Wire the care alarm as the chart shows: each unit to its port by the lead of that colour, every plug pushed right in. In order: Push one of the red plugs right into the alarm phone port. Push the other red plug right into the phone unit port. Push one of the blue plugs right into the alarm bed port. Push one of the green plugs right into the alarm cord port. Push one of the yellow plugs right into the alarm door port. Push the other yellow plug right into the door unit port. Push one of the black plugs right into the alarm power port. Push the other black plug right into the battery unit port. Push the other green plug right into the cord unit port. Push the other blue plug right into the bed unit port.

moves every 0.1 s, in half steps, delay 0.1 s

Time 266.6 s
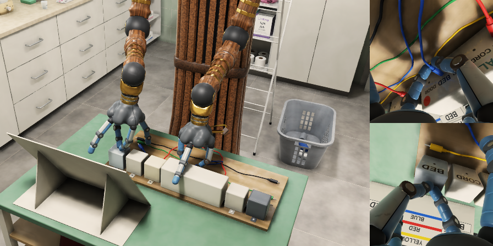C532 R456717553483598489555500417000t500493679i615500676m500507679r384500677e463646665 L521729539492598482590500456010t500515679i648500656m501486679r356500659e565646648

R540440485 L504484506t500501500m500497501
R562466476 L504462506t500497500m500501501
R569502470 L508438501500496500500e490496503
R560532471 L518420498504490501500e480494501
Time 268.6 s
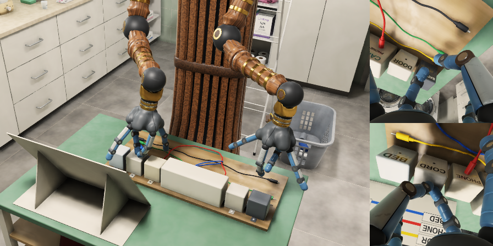C532 R473717545483598488555500417000t500493679i616500677m500507679r383500677e462642654 L584715519484598486562521576021t500520679i646500657m500480678r356500659e552637623

L512552475497486501500
L499542485
L494524493
L494508498
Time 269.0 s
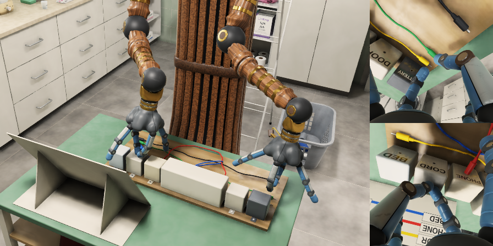C532 R473717545483598489555500417000t500493679i616500677m500507679r383500677e462642654 L589726514483597484551522583021t500520679i646500657m500480678r356500659e555635616

hold
hold
hold
hold
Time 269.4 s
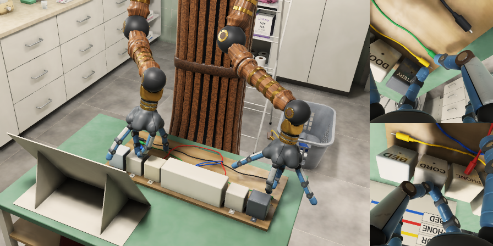C532 R473717545483598489555500417000t500493679i616500677m500507679r383500677e462642654 L589727514484597484551522583021t500520679i646500657m500480678r356500659e555635616

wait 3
L497516501t500496500m500504500r498500498
L496532500497498501500e501500496
L497536501t500496500m500504500
L498530499497498501500t500496500m500505500
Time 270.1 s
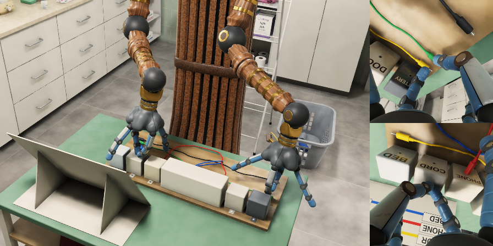C532 R473717545483598489555500417000t500493679i616500677m500507679r383500677e462642654 L588730513484597483551523583016t500517679i646500657m500482679r356500660e556635616

L500522500t500496500m500505500
L500514500t500497499i498500502m500504498r498500498
L505510498498496499500t500498499i493500506m500508496r502500501
L516508491500492500500m500508495r504500504
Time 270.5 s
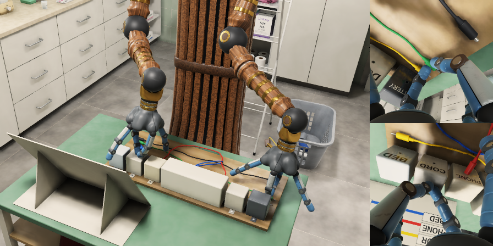C532 R473717545483598488555500417000t500493679i616500677m500507679r383500677e462642654 L588735513483597482550524583006t500510677i646500658m500485679r357500660e557636616

L533506485500490500500i492500506r505500504
L546504479500488500500t500501500i492500506r503500502
L544502480i492500506m498507496r503500502e513488464
L533500485i492500505r504500503
